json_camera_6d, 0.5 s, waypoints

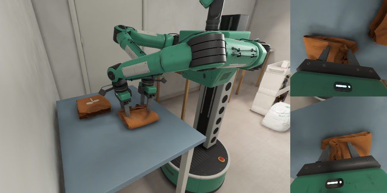R 0 48 786, -10 91 39, 46 39 -79, 58. L -103 74 737, 9 87 49, -46 -40 80, 57. Base. Camera 433, 0 -90 -44
{"right": {"position": [0.000, 0.048, 0.786], "rotation": [0.880, -0.105, 0.463, 0.464, 0.393, -0.794], "gripper": 0.058}, "left": {"position": [-0.103, 0.074, 0.737], "rotation": [-0.883, 0.297, -0.363, -0.459, -0.395, 0.795], "gripper": 0.057}, "base": [0.000, 0.000, 0.000]}

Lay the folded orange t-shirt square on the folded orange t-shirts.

{"right": {"position": [-0.024, 0.030, 0.824], "rotation": [0.881, -0.102, 0.462, 0.463, 0.388, -0.797], "gripper": 0.058}, "left": {"position": [-0.126, 0.056, 0.776], "rotation": [-0.883, 0.298, -0.363, -0.460, -0.393, 0.796], "gripper": 0.054}, "base": [0.000, 0.000, 0.000]}
